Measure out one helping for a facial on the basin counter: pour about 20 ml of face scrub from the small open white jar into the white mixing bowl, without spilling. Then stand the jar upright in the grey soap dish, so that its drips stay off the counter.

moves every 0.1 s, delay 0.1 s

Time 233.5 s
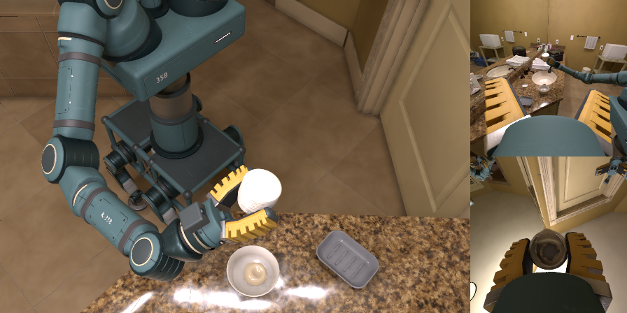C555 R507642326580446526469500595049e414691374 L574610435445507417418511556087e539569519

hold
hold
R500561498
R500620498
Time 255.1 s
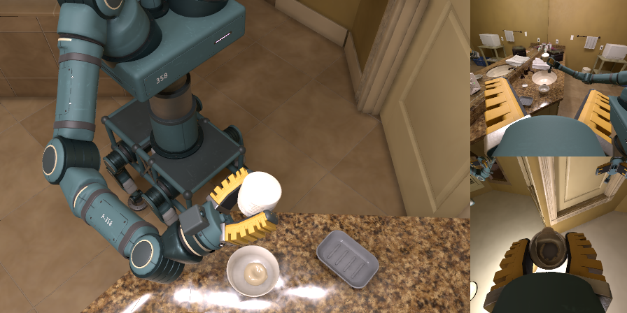C555 R507642326580445526469500595049e414691374 L574610434445507417418511556087e539568519

R500560499
R500615498
R500571500
R501459501
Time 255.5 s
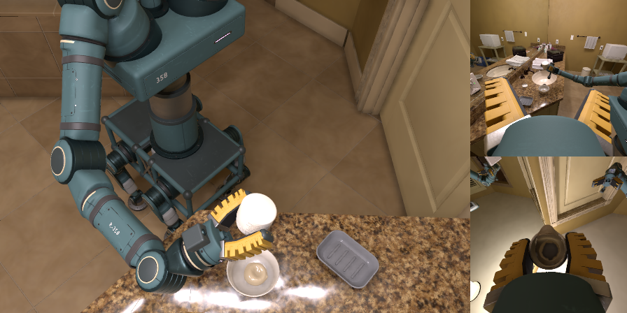C555 R507665325580445526469500595049e417699380 L574610435445507417418511556087e539568519

R500371501
R500343502e492438462
R501355502e515446469
R501463500e517499498
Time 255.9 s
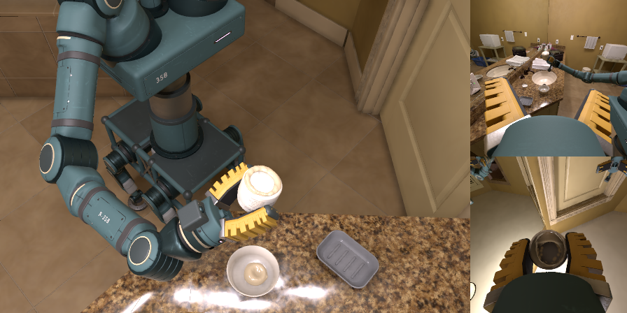C555 R507630326580446527469501595049e414685371 L573610435445507417418511555087e539568519

R499582499
R498648496
R500656499e506551537
R502608502e500521517
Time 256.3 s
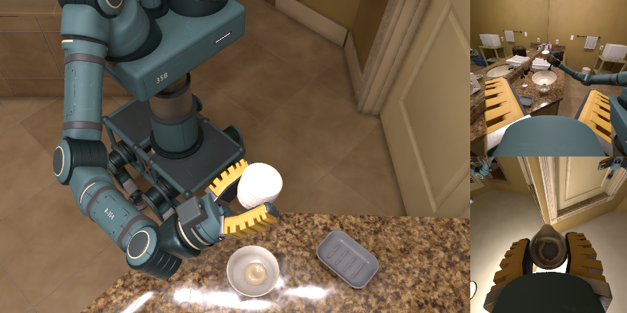C555 R507645325580445525470500595049e419696377 L573610434445507417418511556087e539569519

R500495501
R500394500
R499341501
R500342502e505434462
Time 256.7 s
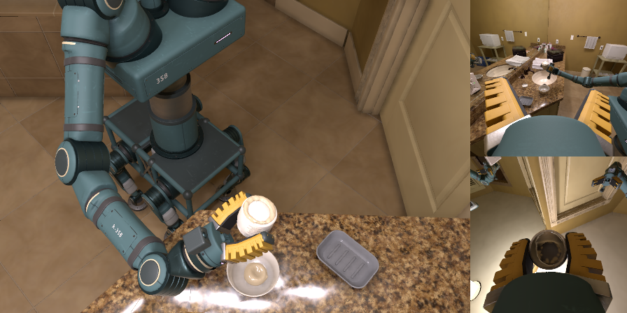C555 R507651325579445526469500595049e416695377 L574610434445507417418511556087e539569519

R501433502e517484490
R500558500e515544523
R499641495e510574544
R500658498e505556539
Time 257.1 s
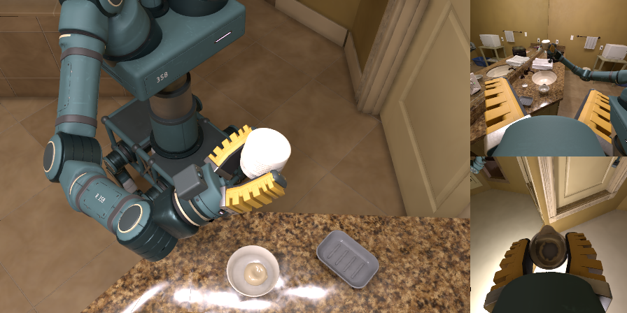C555 R507625326580446526469500595049e419687372 L574610435445507417417511555087e539568519

R501623502e498523519
R500518502e486492495
R500412499
R500350500e484443462
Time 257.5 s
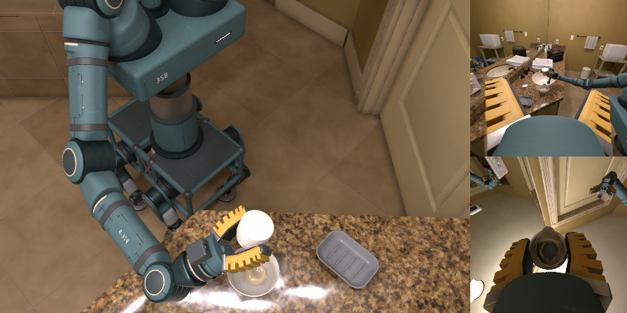C555 R507662325579445526469500595049e416695377 L574610434445507417417511556087e539569519

R500340502e504436463
R500405502e517470483
R500524501e516528514
R499626496e511570540
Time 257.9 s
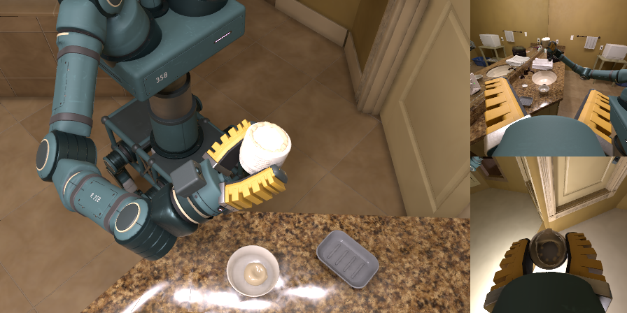C555 R507612326580447528468501595049e418679368 L574610435445507417418511556087e540568519

R500655497e506563542
R501645501e500534526
R500555502e491504504
R499437500
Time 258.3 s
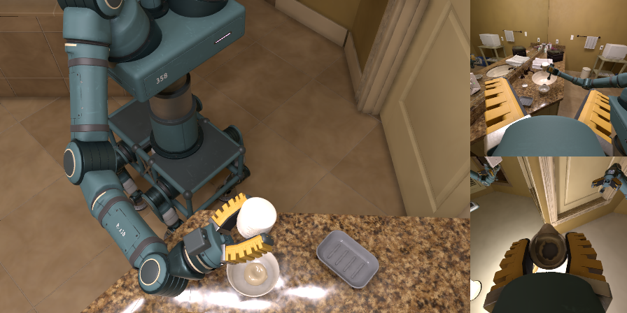C555 R507668326579445526469500595049e420702382 L574610434445507417418511556087e539569519

R500358500
R500337502e494433459
R501377502e513454473
R501495501e516514506
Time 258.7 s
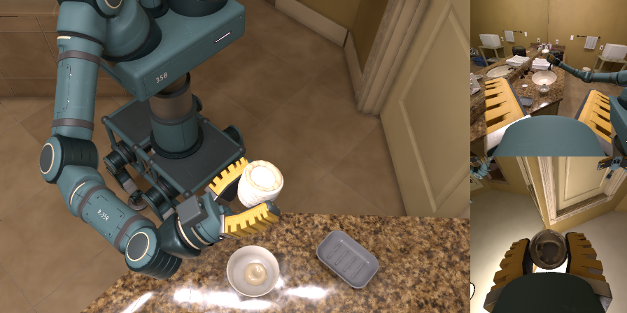C555 R507626325580446527469501595049e415684370 L573610435445507417418511556087e539568519

R499608497e511564536
R498656496e509570545
R501654500e503541531
R501577503e492509508
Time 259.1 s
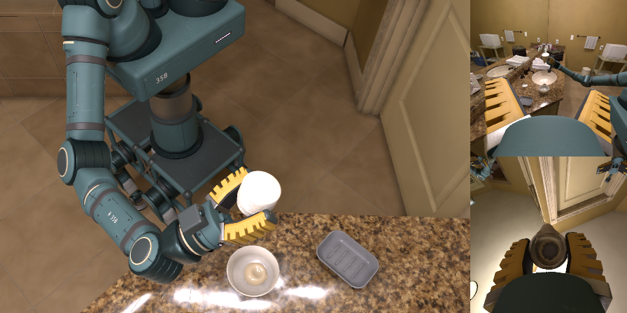C555 R507649325579445525469500595049e420698379 L573610434445507417418511556087e539568519

R499459500e482478484
R500372499e480452466
R500343501e491437461
R501360503e513447470
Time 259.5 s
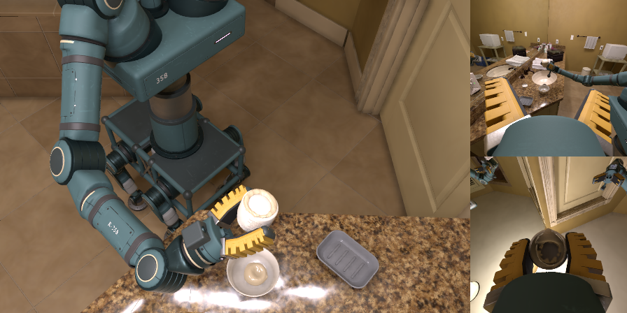C555 R507646325580446527469501595049e415692375 L574610434445507417418511556087e539568519

R500462501e519499498
R499581498e513554529
R498651495
R501654499e503548535
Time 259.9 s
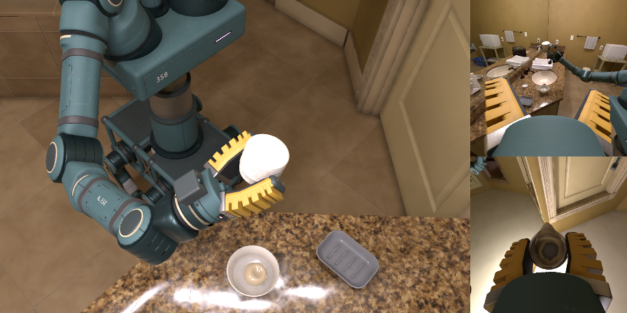C555 R507629326580446526469500595049e419689373 L574610435445507417417511555087e539569519

R502610503e496520517
R500496501
R500394499
R499341500
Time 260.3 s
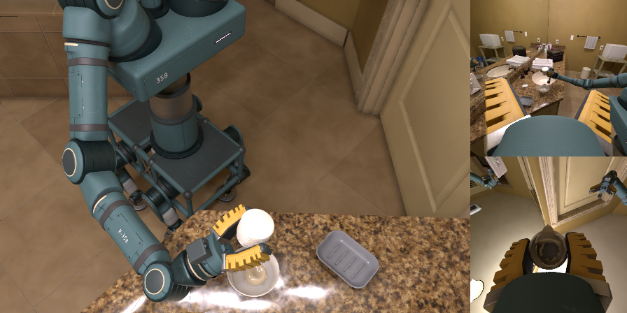C555 R507667325579444525469500595049e419700381 L574610434445507417417511556087e539569519

R500341503e505434462
R500430502e517483489
R500558500e515545523
R499642495e510575544
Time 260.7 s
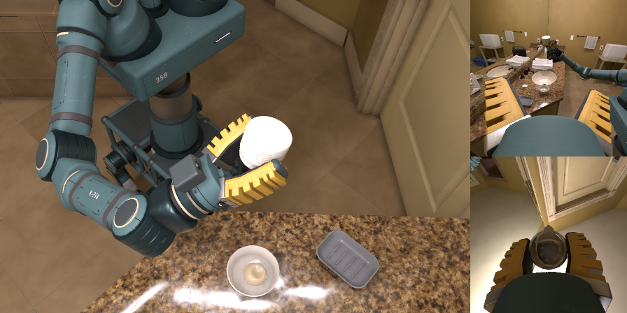C555 R507618326580447527469501595049e419687372 L574610435445507417418511556087e539569519

R500656498e506555539
R501623502e498523519
R500519502e486492495
R500414499
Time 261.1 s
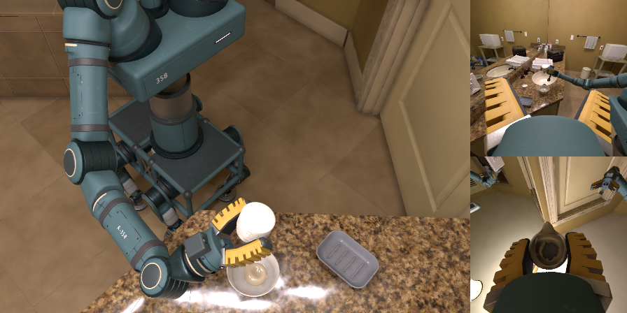C555 R507669326579444526469500595049e420702382 L574610434445507417418511556087e539568519

R500397501
R500450503
hold
hold
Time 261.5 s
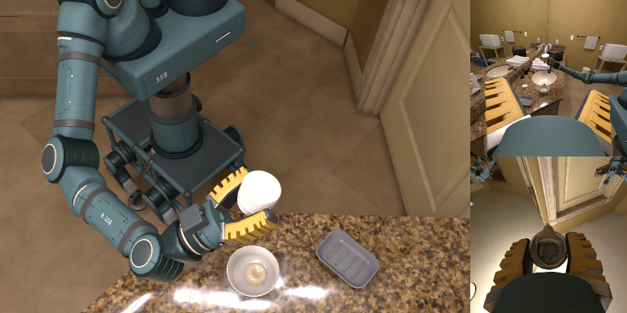C555 R507641326580446527469501595049e414690374 L573610435445507417418511556087e539568519

hold
hold
hold
R500560499
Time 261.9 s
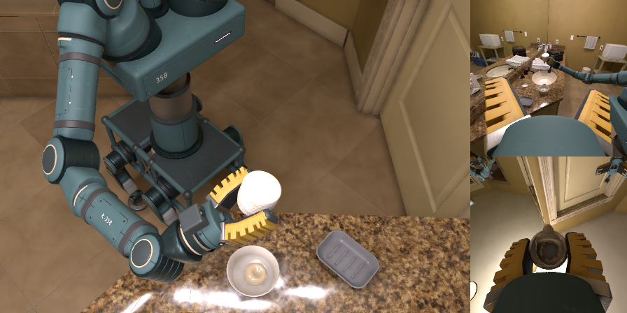C555 R507642326580445526469500595049e414691374 L574610435445507417418511556087e539568519

R500620498
R500580500
R501458501
R500370501
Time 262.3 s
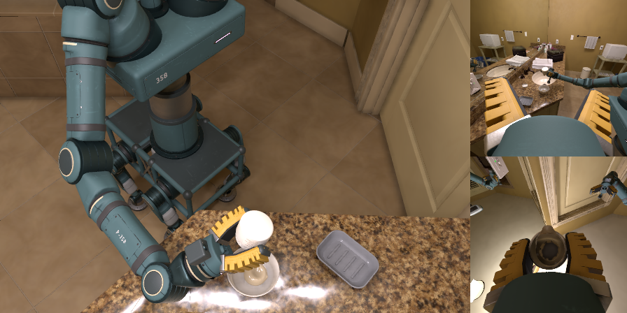C555 R507672325579444525469499595049e418701381 L574610434445507417417511556087e539569519

R499344503e492438462
R501357502e515447469
R501463500e518499497
R500580498
